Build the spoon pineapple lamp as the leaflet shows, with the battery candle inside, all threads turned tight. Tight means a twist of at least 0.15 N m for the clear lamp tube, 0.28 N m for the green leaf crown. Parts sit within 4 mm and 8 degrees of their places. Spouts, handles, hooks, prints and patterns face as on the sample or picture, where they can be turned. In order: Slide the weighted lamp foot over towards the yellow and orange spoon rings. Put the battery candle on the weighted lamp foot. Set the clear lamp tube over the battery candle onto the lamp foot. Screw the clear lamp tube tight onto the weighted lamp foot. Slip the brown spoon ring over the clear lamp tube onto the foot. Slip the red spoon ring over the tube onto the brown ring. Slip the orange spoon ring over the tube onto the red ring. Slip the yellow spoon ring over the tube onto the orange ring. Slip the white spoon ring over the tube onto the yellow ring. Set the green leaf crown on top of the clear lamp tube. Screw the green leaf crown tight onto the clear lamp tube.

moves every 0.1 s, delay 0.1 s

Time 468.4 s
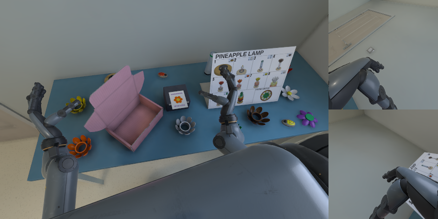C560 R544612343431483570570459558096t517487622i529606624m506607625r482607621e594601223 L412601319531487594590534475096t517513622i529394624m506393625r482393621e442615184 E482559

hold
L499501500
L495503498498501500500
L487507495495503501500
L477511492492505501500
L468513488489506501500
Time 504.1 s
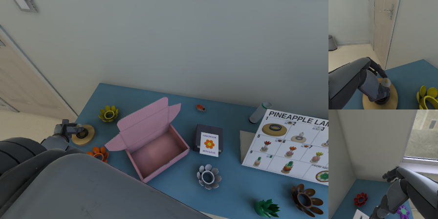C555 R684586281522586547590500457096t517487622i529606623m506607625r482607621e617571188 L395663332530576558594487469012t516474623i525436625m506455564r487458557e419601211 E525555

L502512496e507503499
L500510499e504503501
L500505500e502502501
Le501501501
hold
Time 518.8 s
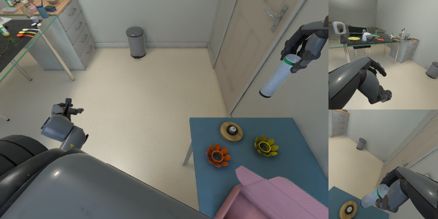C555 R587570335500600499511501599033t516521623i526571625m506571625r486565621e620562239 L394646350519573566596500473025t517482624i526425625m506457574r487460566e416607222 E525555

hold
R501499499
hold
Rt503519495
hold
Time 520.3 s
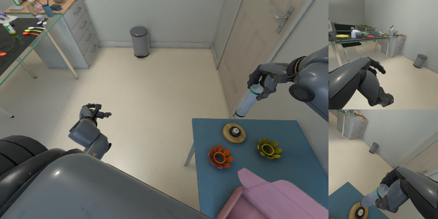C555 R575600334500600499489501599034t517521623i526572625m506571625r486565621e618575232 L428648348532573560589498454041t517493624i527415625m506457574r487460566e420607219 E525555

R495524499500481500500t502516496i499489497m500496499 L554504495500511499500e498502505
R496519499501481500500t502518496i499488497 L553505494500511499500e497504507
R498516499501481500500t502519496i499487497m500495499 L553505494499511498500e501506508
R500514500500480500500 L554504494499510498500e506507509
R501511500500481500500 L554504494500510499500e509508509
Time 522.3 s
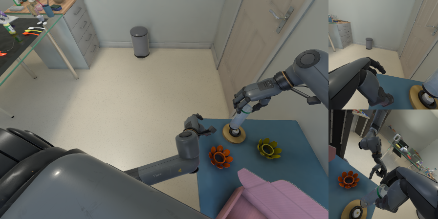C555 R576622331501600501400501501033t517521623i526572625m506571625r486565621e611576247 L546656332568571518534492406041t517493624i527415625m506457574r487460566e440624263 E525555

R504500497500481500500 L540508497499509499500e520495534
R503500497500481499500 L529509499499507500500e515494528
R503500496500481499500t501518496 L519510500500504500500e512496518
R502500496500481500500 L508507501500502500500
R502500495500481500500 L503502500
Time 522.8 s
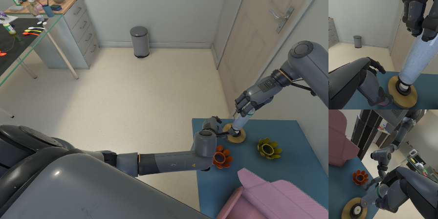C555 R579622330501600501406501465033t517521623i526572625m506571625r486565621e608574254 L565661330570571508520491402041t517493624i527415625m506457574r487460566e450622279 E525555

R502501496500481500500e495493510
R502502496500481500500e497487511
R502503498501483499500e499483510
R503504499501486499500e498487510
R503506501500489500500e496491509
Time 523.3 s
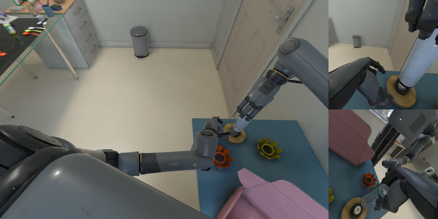C555 R580623328500600502426501433033t516522623i526572625m506571625r486565621e606568260 L566661330570571507519491402041t517493624i527415625m506457574r487460566e451622280 E525555

R504506503500493500500e495493510
R503503503500497500500
hold
R500500500t502512498i499490498m500496499
hold
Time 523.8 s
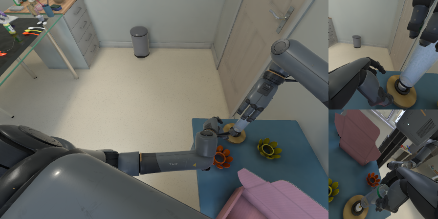C555 R581625329499600501432501426033t516522623i526572625m506571625r486565621e605566263 L566662330570571507519491402041t517493624i527415625m506457574r487460566e451622280 E525555

hold
L506504500
L512509501
L515510501
L515510501
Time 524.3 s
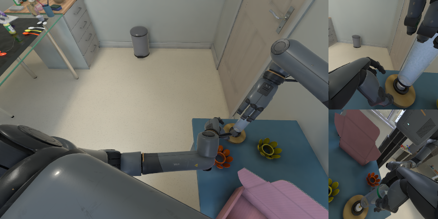C555 R581625329500600502432501427034t517521623i526572625m506571625r486565621e605566263 L569663331570571507519491402041t517493624i527415625m506457574r487460566e454622280 E525555

L515509501
L514509501
L512508501
L511506500
L506504500
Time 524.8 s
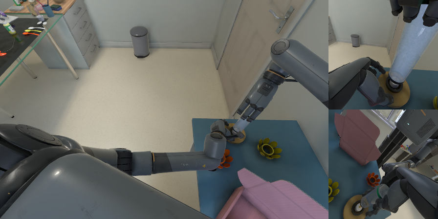C555 R581625329500600502432501427034t517521623i526572625m506571625r486565621e605566263 L576668331570571507519491402041t517493624i527415625m506457574r487460566e462621281 E525555

L502501500
hold
hold
hold
hold
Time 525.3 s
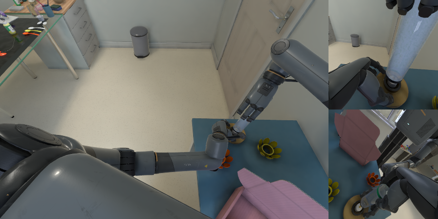C555 R581625329499600502432501427034t517521623i526572625m506571625r486565621e605566263 L578670331570571507519491402041t517493624i527415625m506457574r487460566e464620281 E525555

L500502500
L500504500
L500506500
L500508500
L499510501499500500500
L499511501t499500500
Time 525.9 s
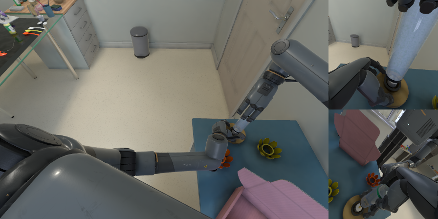C555 R582625329500600502432501427034t517521623i526572625m506571625r486565621e605566263 L579670332571570508519492402041t517493624i527415625m506457574r487460566e465620281 E525555

hold
L499512501
hold
hold
Lt498498500
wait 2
R510506508500500502500
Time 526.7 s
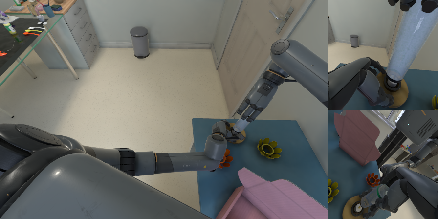C555 R582625329500600502432501427034t517521623i526572625m506571625r486565621e605566263 L579670332572569508519493402042t518494624i527414625m506457574r487460566e465621281 E525555

R517512513500500504500
R514518511 L500513502
R507521506t503515497i499489498 Lt497498500
R503521502t503517496m500495498 Lt497497500
R503518501i499488497 Li500500501
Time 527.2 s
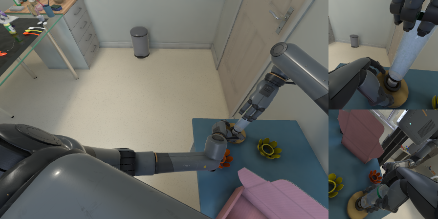C555 R586631332496600502432498427034t517521624i526572625m506571625r486565621e601569267 L579670332572569508519492402042t518494624i527414625m506457574r487460566e465621281 E525555

R502511502
Rt502514497i499490498m500497499 Lt497497500
Rt501513497 Lt499497500i500503500
Lt499494500i499507499m500500498r500499498
Lt500494500m500500497r500500497
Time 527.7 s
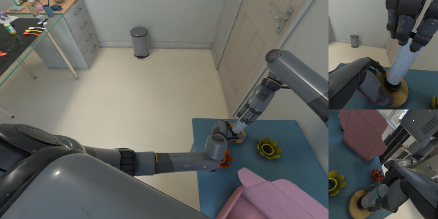C555 R586636332496600502432499427034t518521623i526572625m506571625r486565621e600570268 L579670332572569509519493402042t517494624i527414625m506457574r487460566e465621281 E525555

Lm500500497
L499512501m500500497r500500497
Lm500500497r500500497
Lt499494500m500500497r500500497
Lt499495501i499505501m500500497r500499498
hold
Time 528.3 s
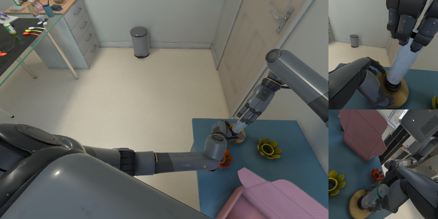C555 R586636332496600502432499427034t517521623i526572625m506571625r486565621e600570268 L579670332572569508519492402043t518495623i527415624m506456568r487460561e465621281 E525555

R502502502 Lt499496500i499504500
R503502503 L500513501t499494500i499507500
hold
hold
hold
R501502502499500500500
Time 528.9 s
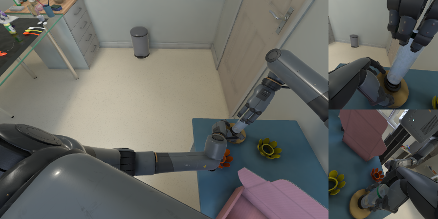C555 R587636333496600502432499427034t517521623i526572625m506571625r486565621e599570268 L579670332572569508519492402042t518495624i527415625m506456567r487459560e465621281 E525555

R500503502498500500500
R499504502498500499500
R500505502
R501506502
R502507502
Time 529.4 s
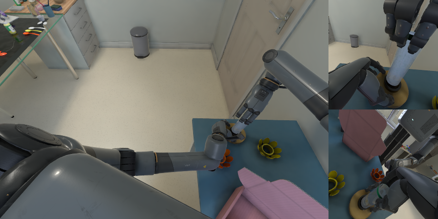C555 R586637333497600500432498427033t517521623i526572625m506571625r486565621e598571269 L579670332572569508519492402042t518495624i527415625m506456567r487459560e465621281 E525555

R502501502t502515497i499488497m500496499
hold
hold
hold
hold
hold
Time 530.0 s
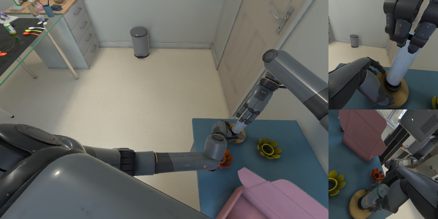C555 R586637333497600500432498427033t517521623i526572625m506571625r486565621e598571269 L579670332572569508519492402042t518494624i527415625m506456567r487459560e465621281 E525555

hold
R502501500
R503501500500500501500
R503503500
R502506501
R501507501
R502506501t502517497
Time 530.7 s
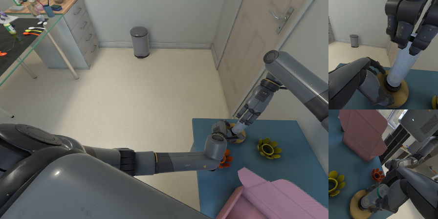C555 R586638332497600500432498427033t517521623i526571625m506571625r486565621e598571269 L579670332572569508519492402042t518495624i527415625m506456567r487459560e465621281 E525555

R502501501t503519496i499488497m500495499
hold
hold
hold
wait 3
Re497510499
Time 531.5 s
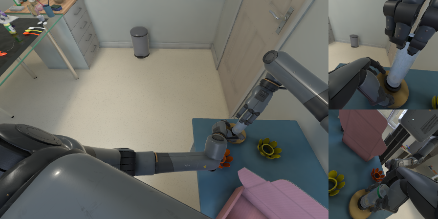C555 R586638332497600500432498427033t516521623i526571625m506571625r486565621e598571269 L579670332572569508519492402042t518495624i527416625m506456567r487459560e465621281 E525555

R502502501e494517498
Rt503517497i499489498m500496499e493518498
R502502500499499500500t503518496i499488497e492516499
Rt503519495m500495498e492513499
hold
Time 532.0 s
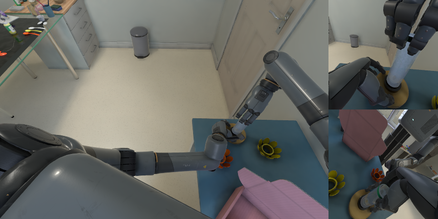C555 R586637332497600500432498426033t517521623i526571625m506571625r486565621e595578268 L579670332572569508519492402042t518495624i527416625m506456567r487459560e465621281 E525555

Rt503519496
hold
hold
R502502501500505500500
R502502501499514498500
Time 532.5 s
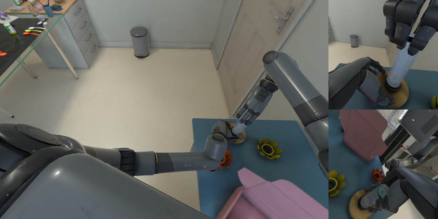C555 R586638332497600500431498428033t516521623i526571624m506570624r486565621e594580267 L579670332572569508519492402042t518495624i527416625m506456567r487459560e465621281 E525555

R502502500499525497500
R501503500499536498500
R502503501499545500500
R502502501500549501500
R502502500500550500500
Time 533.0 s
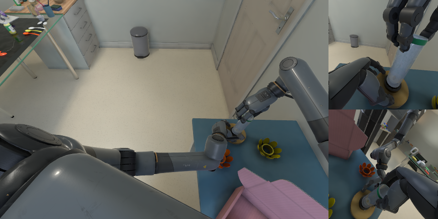C555 R586638332500600500401500486033t516521623i526571624m506571624r486565621e602588253 L579670332572569508519492402042t518495624i527416625m506456567r487459560e465621281 E525555

R501503501500548500500t505519495
R501502501500542500500
R504502501500500501500
hold
hold
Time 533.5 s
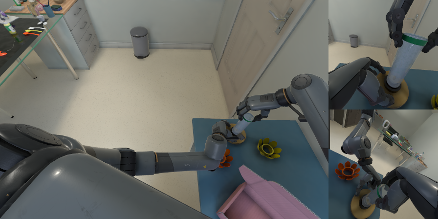C555 R586638333501600500403501524033t518522623i526572625m506571624r486565621e604594242 L579670332572569508518493402042t518495624i527416625m506456567r487459560e465621282 E525555

Rt501517496i499486497m499495499
hold
hold
R501501502e505493500
R500501502500500499500e513482499 L497514502
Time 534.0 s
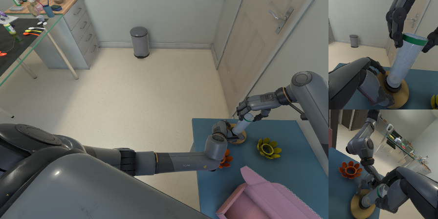C555 R586638333501600500403501522033t518522623i526572625m506571624r486565621e604593244 L579670332572569508519493402043t518496624i527416625m506456567r487459560e465621281 E525555

Re517475500
R501501502e517471501 Lr500499499
Re515471503 Lm500499499
Re513470504
Re511470505
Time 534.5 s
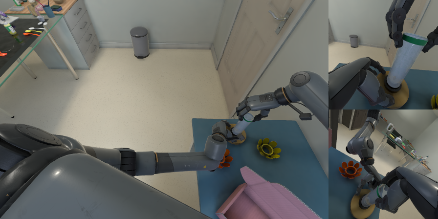C555 R586638333502600500402502522033t518521623i526571624m506570624r486565621e612580244 L579671332572569508518493402043t518496624i527416625m506456566r487458559e465620281 E525555

R501500503t500519496e508470507
Re505474507
hold
hold
R502501502
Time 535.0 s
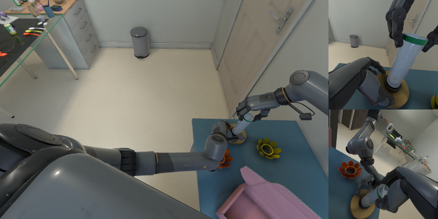C555 R586638333501600500403501522033t517521623i526571625m506570625r486565621e616567246 L579671332572569509519493402043t518496624i527416625m506455566r487458559e465620281 E525555

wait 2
R501501502500503500500
R501501502499511501500
R502501502499521501500
R502501502500531500500t502517496i500488497m499496499
R502501502500538500500
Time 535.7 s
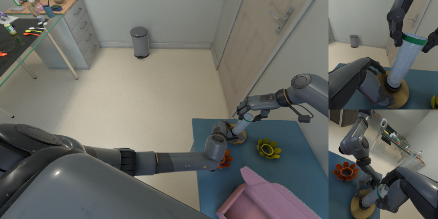C555 R586638332500600499407501538033t516521623i526571625m506571625r486565621e618567243 L579671332572569509519493402043t518495624i527416625m506455566r487458559e465620281 E525555

R503501502500543500500t502519496
R502502502500545500500i499487497
R501502501500545500500
R501502501500545500500 Lm500500501
R501502502500542500500
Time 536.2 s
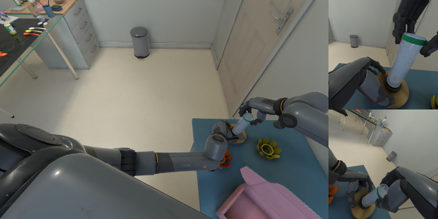C555 R586639332501600498460502592033t516522623i526572625m506571625r486565621e622564230 L579671332572569509519493402043t518495624i527416625m506455566r487458559e465620281 E525555

R501502502500538500500
R501501502500530500500
R501501503500520500500
Rt503516496i499488497
R502501502500502500500t504513497i500490498m499496499
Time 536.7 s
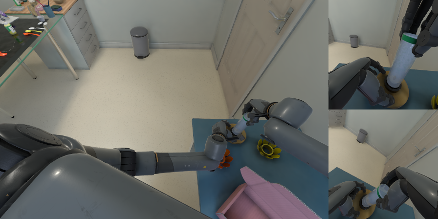C555 R586638332500600499520501598033t516522623i526571625m506571625r486565621e619575228 L579671332572569509518493402043t518495624i527416625m506455567r487458559e465620281 E525555

Rt504516497i500489498
Rt503517496m499496499
Rt501510498i500493498m500497499
R501500502t500502500i500499500m500499500
Rt500499500i500501500m500501500r500501500
Rt500499500i500501500m500502500r500502500
R501500502500497500500t500498500i500502500m500503500r500503500
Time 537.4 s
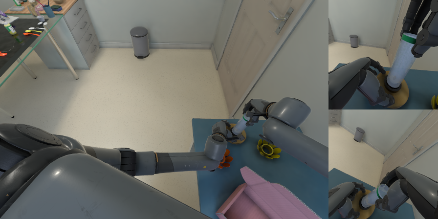C555 R586638333500600499522501598037t517519624i526573625m506572625r486565621e619576228 L579671332572569509518493402043t518495624i527416625m506455567r487458559e465620281 E525555

R501501503500487500500t500498500i500503500m500503500r500503500
R500502502499476500500t500493500i501507500m500508500r499510500
R501502502499465501500t500494500r499512500
R501501501500459501500t500496500r499511500e507468508
R502500502500460501500t500499500
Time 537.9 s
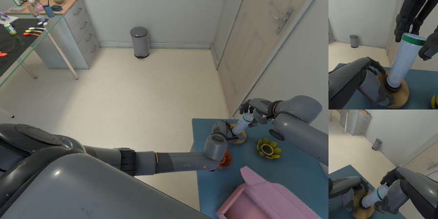C555 R586638333500600498481502598050t517513624i527580625m506580625r485577621e621570228 L579671332572569509518493402043t518495624i527416625m506455567r487458559e465620281 E525555

R502501502500463500500
R501501502500463500500
R500501501500461500500
R500500501500459501500
R500501501499454501500
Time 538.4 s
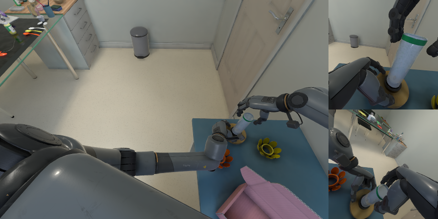C555 R586638333501600500421501562052t517512624i527580625m506581625r484580621e621561236 L579671332572569509518493402043t518495624i527416625m506455567r487458559e465620281 E525555

R500502501499451500500e481512540
R500502501499449500500
R500502501499448500500
R500502501499448499500e469500545
R501502501499448499500e467494543
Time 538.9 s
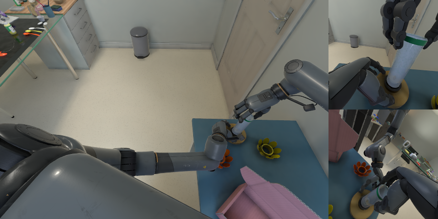C555 R586638332500600500403500476052t517512624i527580625m506581625r484580621e611567256 L579671332572569509518493402043t518495624i527416625m506455567r487458559e465620281 E525555

R502501501499447499500
R502501501499448499500
R502502501500450498500e476496522
R502502501500453498500
R502502501499462499500
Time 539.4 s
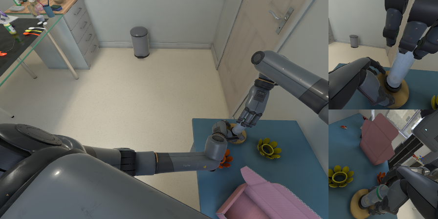C555 R587638332500600501470501405052t517512624i527580625m506581625r484580621e594565274 L579671332572569509518493402043t518495624i527416625m506455567r487458559e465620281 E525555

R502503502499473499500
R502503502500485499500
hold
hold
hold
